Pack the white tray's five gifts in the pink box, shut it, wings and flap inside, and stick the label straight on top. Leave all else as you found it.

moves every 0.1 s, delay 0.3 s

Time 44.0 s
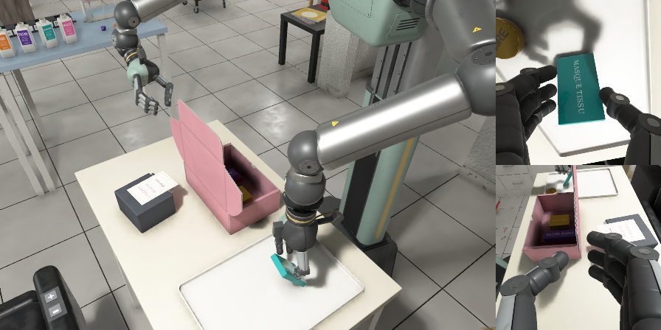C541 R438646485549550428417500444022t500479645i523519646m500519646r477519646e478578555 L524678378499600500518500402046t500532644i523468646m500468646r477467646e587567373

L474500558500490500500t500498502i500503501m500503501r500503501
L474500558500489500500t500498502i500504501m500504501r500504501e454505517
L473499558501489500500t500496500r500505500
L470498556501490500500t500495500i500505500m500505500r500506500
L469499553500490500500t500494500i500505500m500506500r500506500
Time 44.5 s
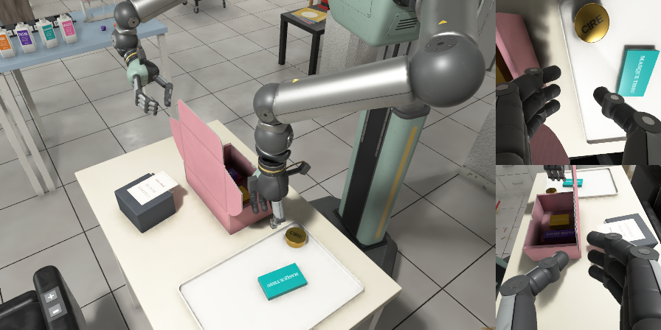C541 R438646485549550428417500444022t500479645i523519646m500519646r477519646e478578555 L511673407500600499536499407037t500527645i523472646m500472647r477472647e572566377

L468500551500490501500i500505500m500506500r500506500
L475499539500492501500t500495500i500505500m500505500r500506500e466504527
L484499526500495500500t500495500i500505500m500506500r500506500
L493499512t500495500i500505500m500506500r500506500
L499500504501499500500t500495500i500505500m500506500r500506500
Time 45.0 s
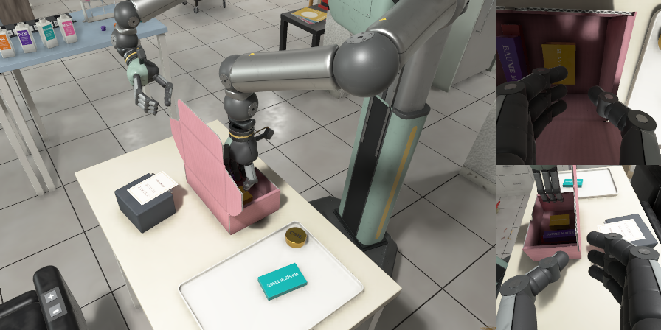C541 R438646485549550428417500444022t500479645i523519646m500519646r477519646e478578555 L495673436500600499553500415022t500520645i523480647m500480647r477480647e547570391

Lt500495500i500505500m500506500r500506500
Lt500495500i500505500m500506500r500506500
Lt500495500i500505500m500506500r500506500
Lt500495500i500506500m500506500r500506500
L502499500t500495500i500506500m500505500r500505500
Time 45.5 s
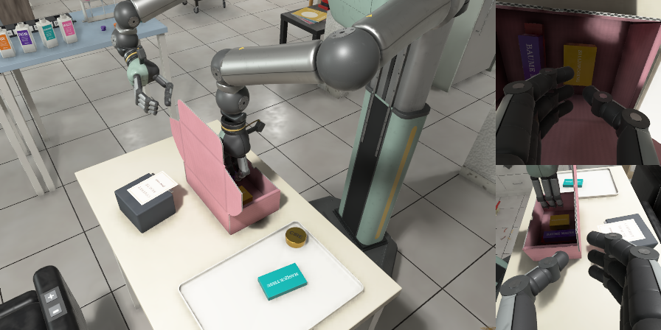C541 R438646485549550428417500444022t500479645i523519646m500519646r477519646e478578555 L492673441500600500556500417008t500513645i523487647m500488647r477488647e541571396

L502499499t500496500i500506500
Lt500496499i500502499m500503499r500503499
Lt500495498i500502499m500504498r500503499
Lt500496498r500502499
Lt500496498
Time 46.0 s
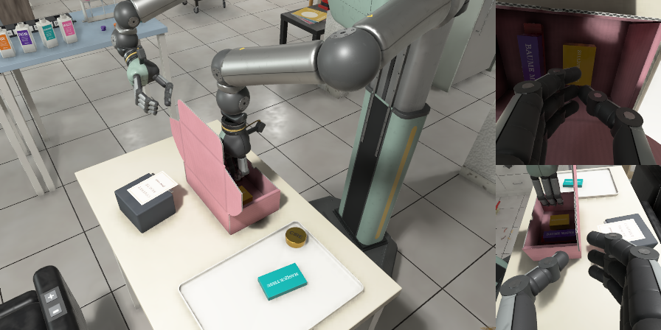C541 R438646485549550428417500444022t500479645i523519646m500519646r477519646e478578555 L492673441500600500556500417000t500508645i523495647m500493648r477495647e542571396

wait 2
L506499494t500503500i500494501m500499500r500494501
L512499485499501500500t500520502i500478502m500485501r500483502
L522499471500503500500t500535501i500464501m500472500r500462501
L531499458500504500500t500531500i500471500m500467499r500467500
L536500450500504500500t500525498i500481499e543494471
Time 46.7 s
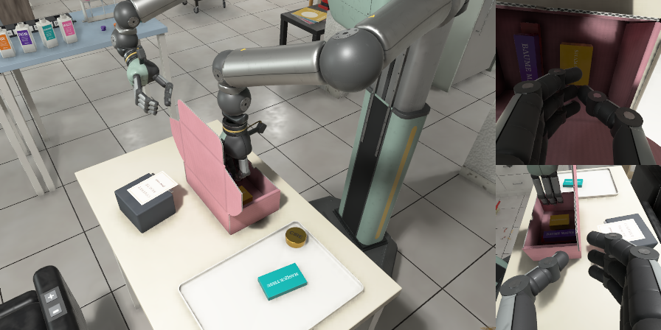C541 R438646485549550428417500444022t500479645i523519646m500519646r477519646e478578555 L493673439500600500555500417000t500509645i523493647m500492648r477495647e543571395

L536500449500504500500i500488498m500485498r500486498e545493474
L532499448500505500500t500508499i500493499e545494478
L528499444500505500500m500496500e541495483
L521500442500504500500i500498500r500498500e533494488
L515501441499504500500
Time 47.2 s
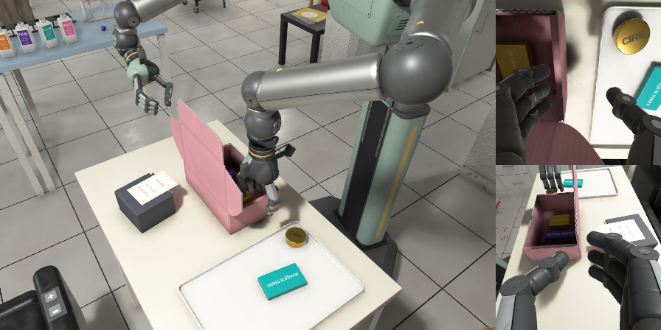C541 R438646485549550428417500444022t500479645i523519646m500519646r477519646e478578555 L509673414500600500549500413068t500544645i523458647m500458647r477458647e563568381

L511506443499504500500
L509512450500504500500
L506518465
L503520483499501500500
L501515496
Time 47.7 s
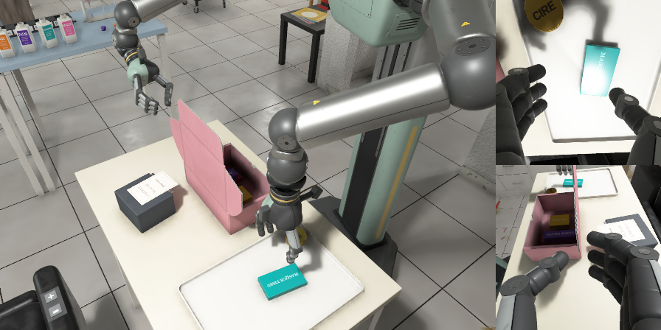C541 R438646485549550428417500444022t500479645i523519646m500519646r477519646e478578555 L518676383500600500542500409073t500546645i523455647m500455647r477455647e581566374

hold
L501500502
hold
hold
hold
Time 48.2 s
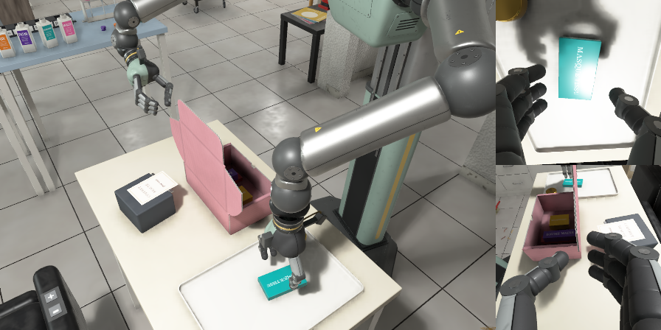C541 R438646485549550428417500444022t500479645i523519646m500519646r477519646e478578555 L519683375500600500540500408074t500546645i523455647m500455647r477455647e581569374

hold
L500498502
hold
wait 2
L501506501t500499500i500502500m500502500r500502500
L501514502t500497500m500501500
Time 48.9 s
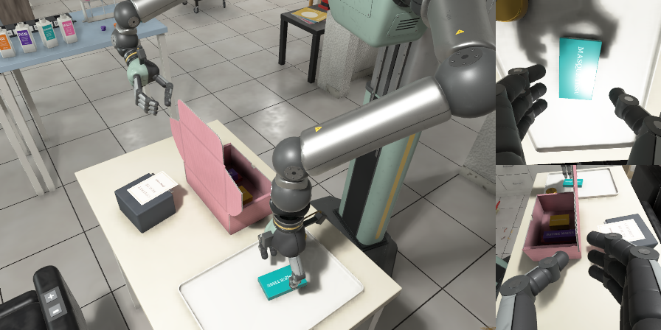C541 R438646485549550428417500444022t500479645i523519646m500519646r477519646e478578555 L519683375500600500540500408074t500546645i523455647m500455647r477455647e581569374

L501521502500501500500t500499500i500501500
L501525501t500498500i500501500m500501500
L501523501t500495500i500503500m500503500r500503500
L501516502t500497500
L501508502t500495500i500505500m500505500r500505500
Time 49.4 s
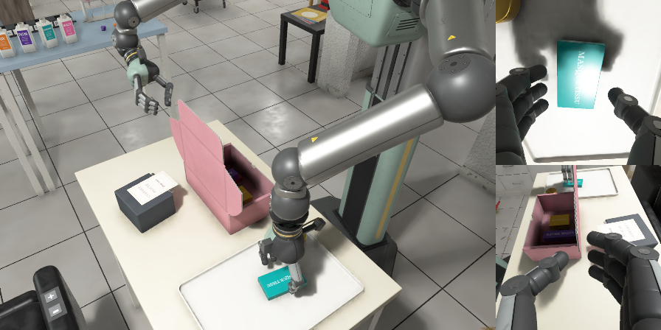C541 R438646485549550428417500444022t500479645i523519646m500519646r477519646e478578555 L519689376500600500540500408071t500545645i523457647m500456647r477456647e579572375

Lt500495500i500505500m500505500r500505500
Li500505500m500505500r500505500
L501500500499501500500t500495500i500505500m500505500r500505500
Lt500495500i500505500m500505500r500505500
Lt500495500i500505500m500505500r500505500
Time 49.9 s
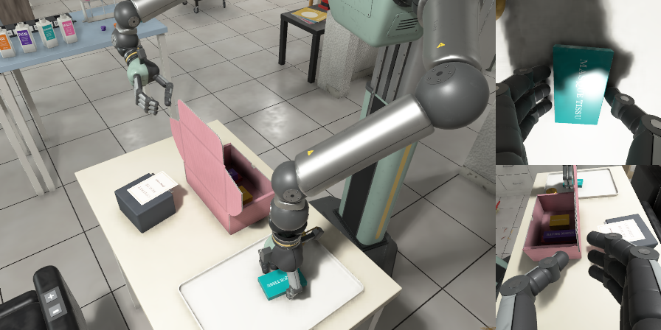C541 R438646485549550428417500444022t500479645i523519646m500519646r477519646e478578555 L519696376500600500540500408062t500539645i523461647m500460647r477461647e577576377

L501498501t500500499i500501500m500505500r500499500
L502489501m500505500r500499500e499493499
L501476501t500497500i500501500m500500499r500501500e503487497
L500459504500499500500t500492499i500503500m500501500r500504500e509482495
L499448510t500489498i500504499m500502499r500505499e511479495
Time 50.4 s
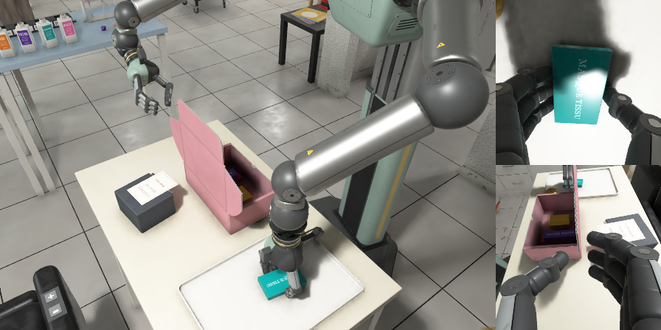C541 R438646485549550428417500444022t500479645i523519646m500519646r477519646e478578555 L519696376500600500539500408055t500537645i523464647m500464647r477464647e577576377

L497454527500498500500i500505499m500504499r500505499e504481498
Re501500499 L494469545500497500500m500505499r500506499
L491485556500496500500t500491499
L487495560500495499500
L482499560500495499500e461502512
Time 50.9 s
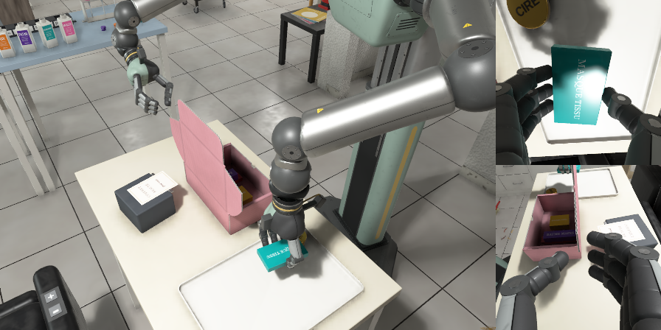C541 R438645485549550428417500444022t500479645i523519646m500519646r477519646e478578555 L518675383500600500541500409053t500535645i523464646m500464646r477465647e582566374

L477500559500495500500
L473499555500496500500
L469499554501496500500
L467499551501495500500
L468499548500496500500e455506532
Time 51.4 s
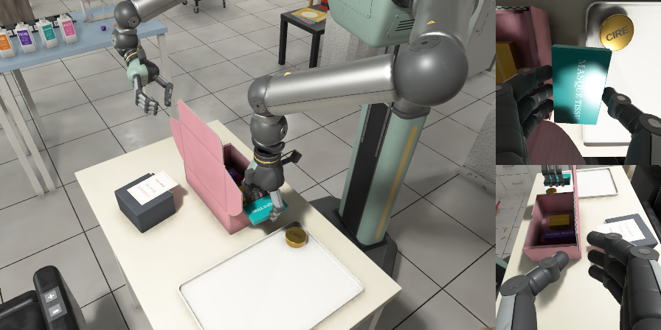C541 R438646485549550428417500444022t500479645i523519646m500519646r477519646e478578556 L509673415500600499549499413053t500536645i523465646m500464646r477465647e567567379

L474499538500497501500e464501528
L483499526500498501500e477502520
L493499512
hold
hold
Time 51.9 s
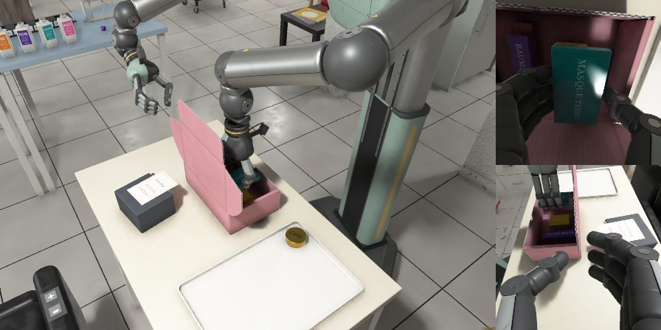C541 R438646485549550428417500444022t500479645i523519646m500519646r477519646e478578556 L493673439500600499555499416053t500536645i523464646m500464646r477465647e544570394

hold
hold
L501499501500499500500
L501502501
L501508500500500500500
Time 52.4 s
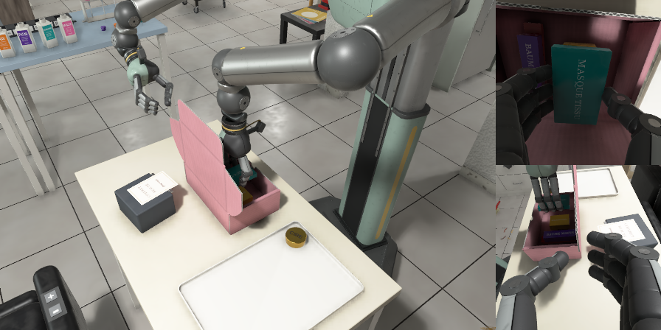C541 R438646485549550428417500444022t500479645i523519646m500519646r477519646e478578556 L492673441500600500555500417053t500536645i523465646m500464646r477465647e542570396

L501518500
L501528500
L502531499
L501526500
L501518501
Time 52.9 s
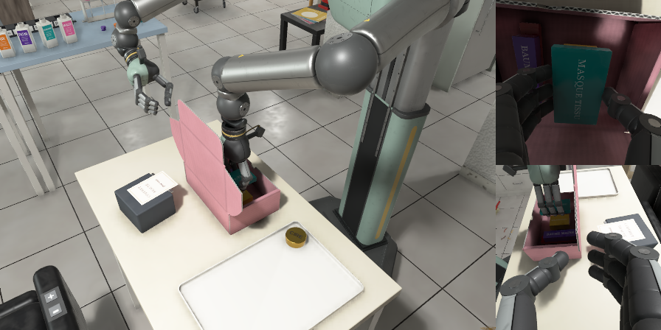C541 R438646485549550428417500444022t500479645i523519646m500519646r477519646e478578556 L492679441500600500556500417053t500536645i523464646m500464646r477465647e541573397

L502513500
L501507500t500496500i500503500m500502500r500503500
L501501501t500499500i500501500m500501500r500501500
Lt500501500i500499500m500499500r500499500
Li500499500m500499500r500499500
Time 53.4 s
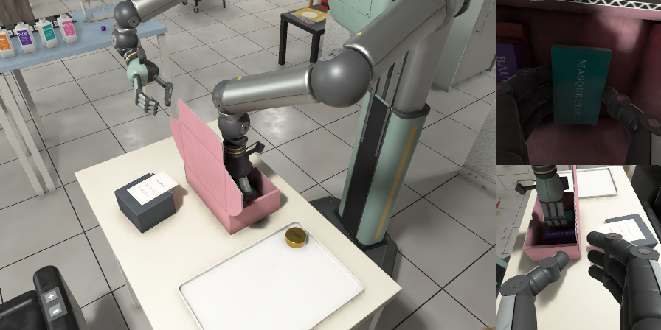C541 R438646485549550428417500444022t500479645i523519646m500519646r477519646e478578556 L492691441500600500556500417053t500536645i523465646m500464646r477465646e541581399

Lt500501500i500498500m500498500r500498500
Li500498500m500498500r500498500
Lt500504500i500496500m500496500r500496500
Lt500504500m500497500
Lt500504500i500498500
L502499500
L502499499
hold
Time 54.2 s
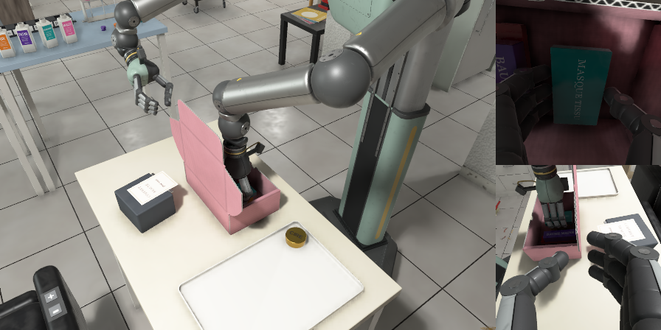C541 R438646485549550428417500444022t500479645i523519646m500519646r477519646e478578556 L492691441500600500556500417062t500540645i523461646m500461646r477461647e541581399

hold
hold
L501490501e496491501
L502478500t500502500i500498500m500498500r500498500e499486497
L506464495500498500500m500497500e506480489
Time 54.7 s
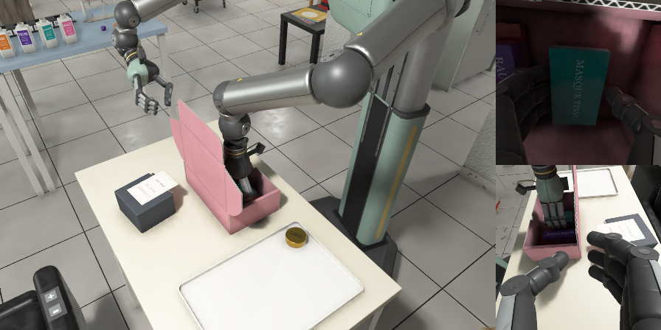C541 R438646485549550428417500444022t500479645i523519646m500519646r477519646e478578556 L492691440500600500556500417064t500542645i523460646m500460646r477460647e541581399

L513457489500495500500t500502500i500498500r500498500
L525467477500490500500
L537483466500485500500
L543494460500483499500
L543498460500483500500
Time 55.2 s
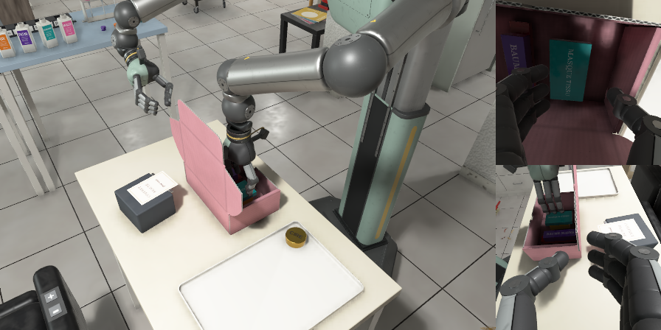C541 R438646485549550428417500444022t500479645i523519646m500519646r477519646e478578556 L495677438500600499558500419067t500543645i523459646m500458646r477458647e544572394

L543500461500483500500
L543502464500483500500e548497482
L540510472500485500500e540499488
L535518480500488499500
L522522489500493499500
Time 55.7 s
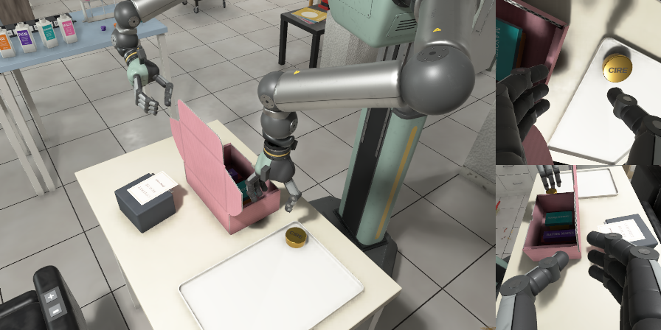C541 R438646485549550428417500444022t500479645i523519646m500519646r477519646e478578556 L518673415500600500582500443068t500544645i523458646m500457646r477458647e570570378

L508520496
L501512500
hold
L501499502
hold
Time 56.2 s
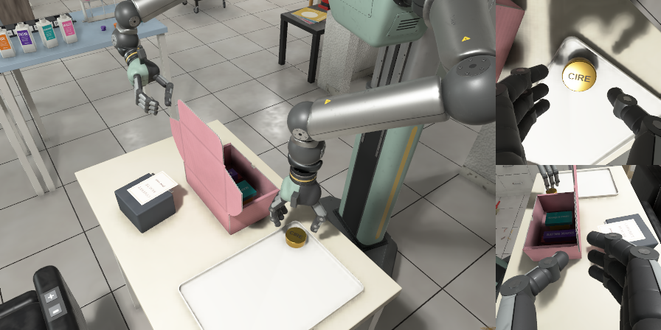C541 R438646485549550428417500444022t500479645i523519646m500519646r477519646e478578556 L530683407501600500590500455068t500544645i523458646m500457646r477458647e584572374

L501499501
hold
L499499501
hold
hold
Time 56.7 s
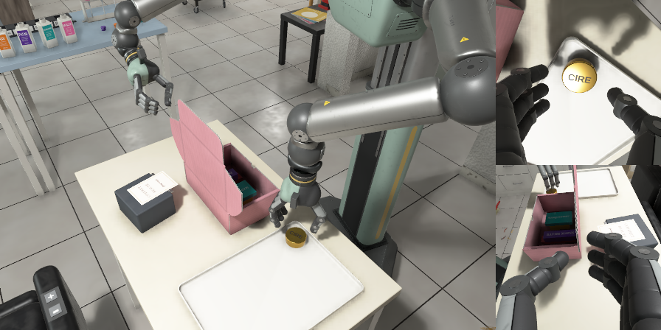C541 R438646485549550428417500444022t500479645i523519646m500519646r477519646e478578556 L530683407500600500589500455068t500544645i523458646m500457646r477458647e584573374

hold
L501505500
L501513499t500498500i500502500m500502500r500502500
L501521498i500501500m500501500r500501500
L501526498t500495499i500503500m500503500r500503500
L501523499t500498500m500503500
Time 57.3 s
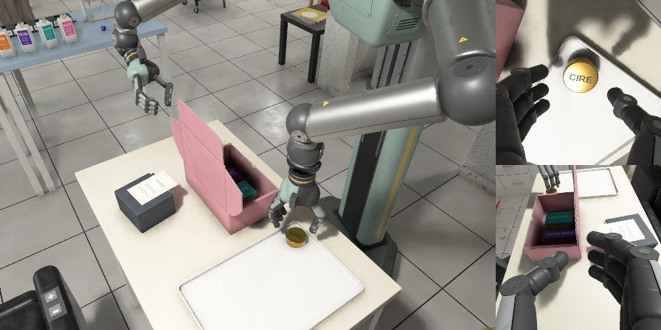C541 R438646485549550428417500444022t500479645i523519646m500519646r477519646e478578556 L530684407500600500589500455068t500544645i523458646m500457646r477458647e584573374

L501516501t500495500i500505500m500505500r500505500
L501509501499499501500t500495500i500505501m500505500r500505500
Lt500495500i500504502m500505500r500505500
L504507499t500495500i500504502m500505500r500505500
Lt500495500i500504502m500505500r500505500
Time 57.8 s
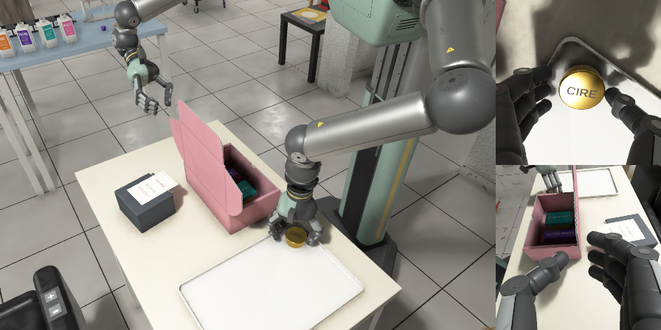C541 R438646485549550428417500444022t500479645i523519646m500519646r477519646e478578556 L529694406500600501589501455062t500540645i523463645m500461646r477461647e581578376

Lt500495500m500505500r500505500
Lt500499500m500500501r500505500
Lt500501500r500505500
Lr500505500
Lm500501499r500505500
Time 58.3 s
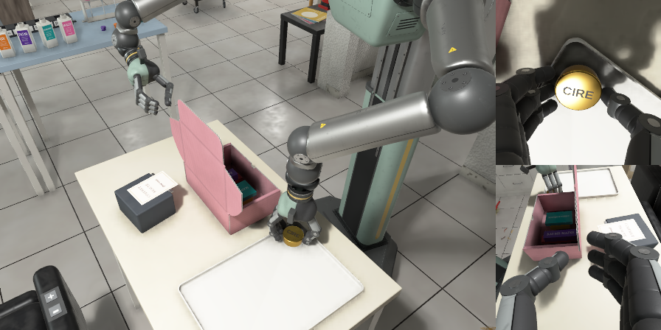C541 R438646485549550428417500444022t500479645i523519646m500519646r477519646e478578556 L528695407498600502590503456050t500534645i523466644m500467646r477468647e582578376

Lr500505500
Li500499502r500505500
Lr500505500
Lr500505500
Li500499502r500505500
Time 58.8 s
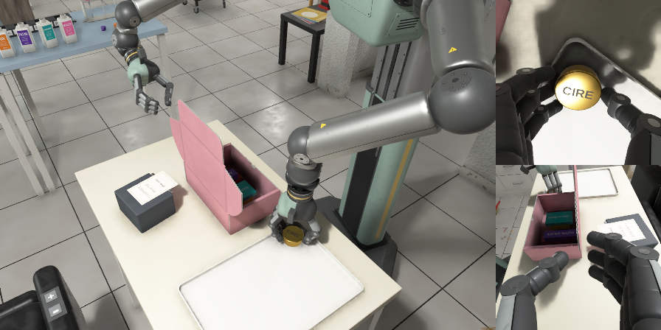C541 R438646485549550428417500444022t500479645i523519646m500519646r477519646e478578556 L528695407498600502590503456051t500535645i523466644m500466647r477475647e582578375

Lt500498500i500500502r500501500
L505505499t500495499i500502502m500502500r500502499
L505497499t500491499i500503502m500504500r500503499
L504486499t500491498i500504501r500504498
L501467501t500491498i500506500m500506499r500505498e499485498
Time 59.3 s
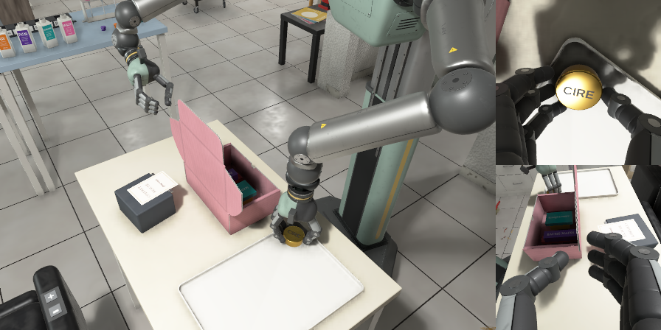C541 R438646485549550428417500444022t500479645i523519646m500519646r477519646e478578556 L529695407498600502590503456051t500535645i523465644m500466646r477480647e582578375

L497452505499502499500m500507499r500506498e500479497
L486454515500506499500r500506499e488482500
L474464526500510499500m500508499e469489506
L464480533499514499500e454495512
L458493537499516500500e445499519
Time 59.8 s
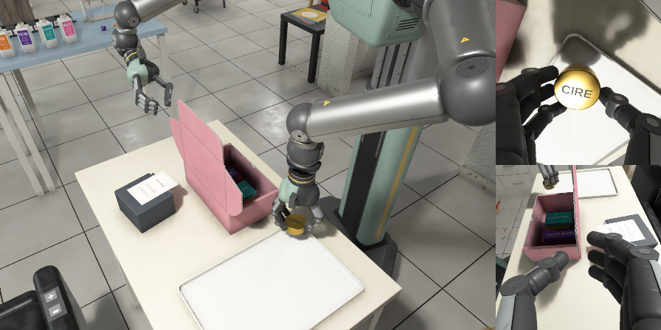C541 R438646485549550428417500444022t500479645i523519646m500519646r477519646e478578556 L529683406500600500589500455048t500532644i523469646m500466647r477480646e584572374

L457499539500517500500
L459499538500516500500
L460499539500516500500
L463499536500516500500
L470499528500512500500
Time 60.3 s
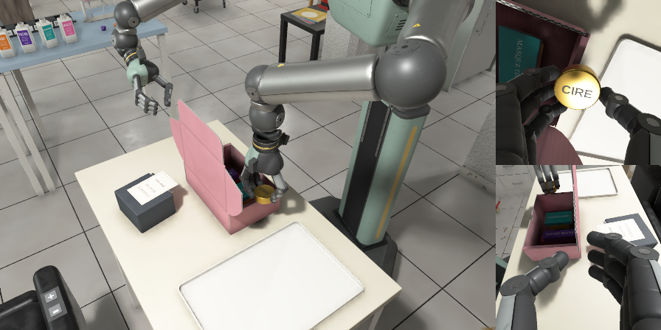C541 R438646485549550428417500444022t500479645i523519646m500519646r477519646e478578556 L508673426500600500572500431048t500532644i523470646m500467647r477481647e562570382

L480499518500508501500
L492499508
L499499502
hold
hold
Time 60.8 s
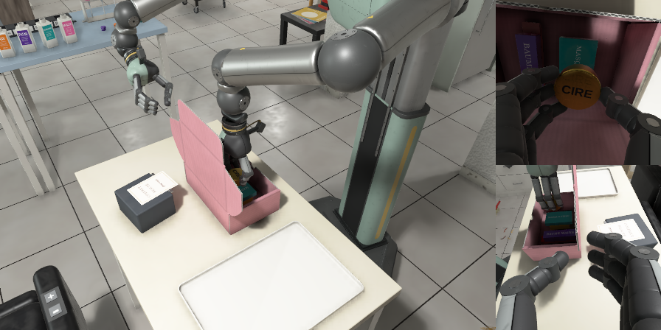C541 R438646485549550428417500444022t500479645i523519646m500519646r477519646e478578556 L492673441500600499556499417048t500532644i523470646m500467647r477481647e542571396

hold
hold
hold
L502499500
hold
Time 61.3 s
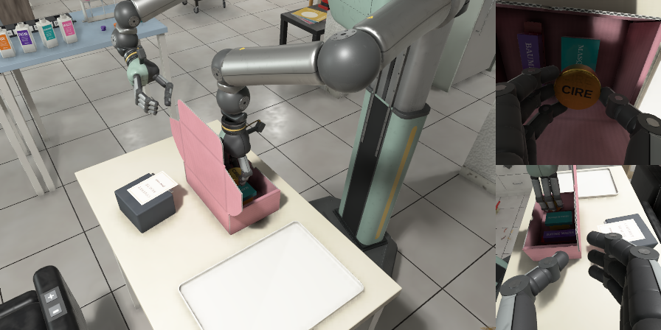C541 R438646485549550428417500444022t500479645i523519646m500519646r477519646e478578556 L492673441500600500556500417048t500532644i523470646m500467647r477481647e542571396

hold
hold
L499501499
L498505498
L499515498
L500524499e496511506
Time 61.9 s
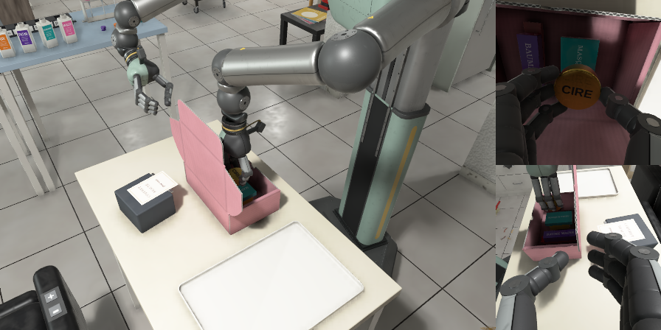C541 R438646485549550428417500444022t500479645i523519646m500519646r477519646e478578556 L492673440500600500556500417048t500532644i523470646m500467647r477481647e542571396

L501524500
L501518501
L501512501
L501508500t500494499m500506499r500504499
Lt500498500m500502500r500501500
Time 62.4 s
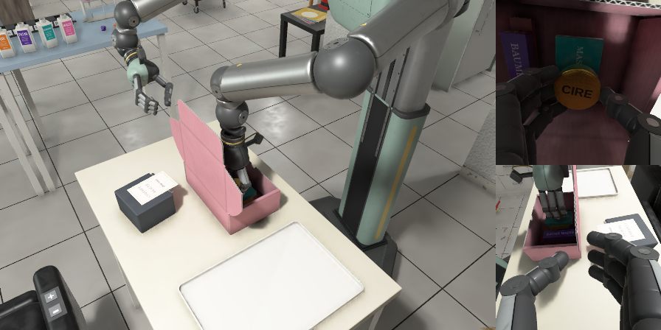C541 R438646485549550428417500444022t500479645i523519646m500519646r477519646e478578556 L491683440500600500556500417048t500532644i523470646m500467647r477481647e541575398

Lt500500499m500499500r500499500
Lt500501500i500499500
Li500498500m500499500r500498500
Lt500501500m500499500
L502499501t500503500i500496500m500497500r500496500
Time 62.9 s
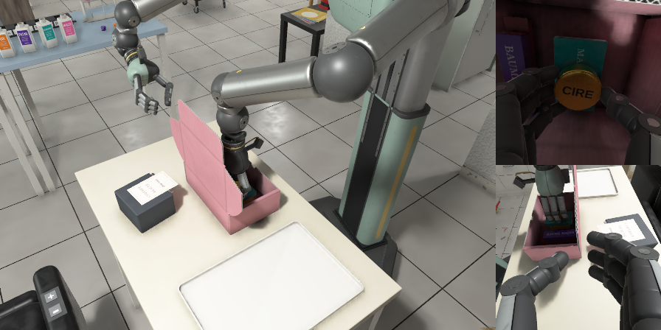C541 R438646485549550428417500444022t500479645i523519646m500519646r477519646e478578556 L491686440499600500556500417050t500534644i523470646m500466647r477480647e541578398

Lt500507500i500493500m500493500r500490500
L502497501i500494501m500494500r500488500
L502488501t500504500m500497500r500488500
L505477499t500497501i500502501m500503500r500505500
L512464492502498499500t500492500i500507500m500507500r500511500
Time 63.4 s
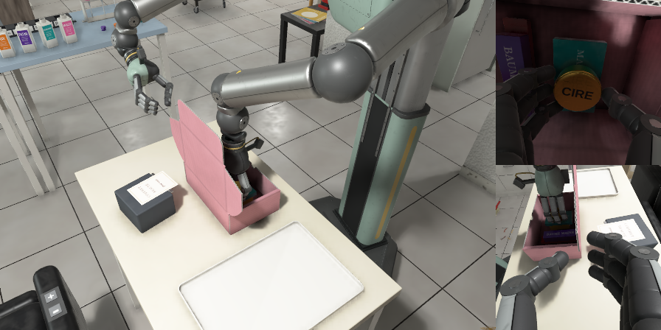C541 R438646485549550428417500444022t500479645i523519646m500519646r477519646e478578556 L491686440500600500556500417059t500538645i523465646m500461647r477474647e541578398

L520457483505495499500t500489500i500510500m500510500r500512500
L528459471507491499500t500488500i500512500m500512500r500505500e538477468
L532467463510488498500t500488500i500512500m500512500r500504500
L531473457514483497500t500490500i500505500m500512500
L529476454518479496500t500495500i500505500m500505500
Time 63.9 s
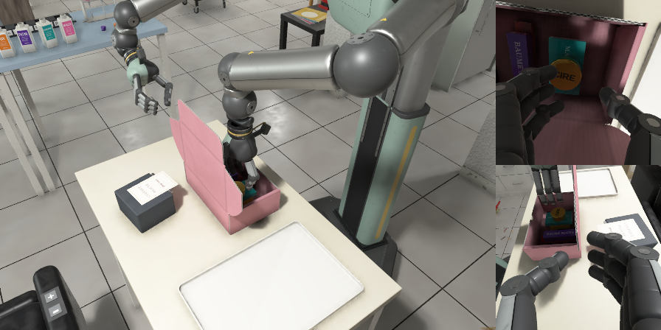C541 R438646485549550428417500444022t500479645i523519646m500519646r477519646e478578556 L497670435500600504560503420048t500533645i523470647m500467647r477478647e548571391

L525479456520476496500t500496500i500504500m500505500
L521482458521475496500t500498499i500502499m500501499r500502499
L518484461521474496500t500494498i500503499m500503499r500504499
L514486464521474495500t500501500i500501500m500499500r500501500
L506488471521474495500t500498500i500501500m500501500r500501500
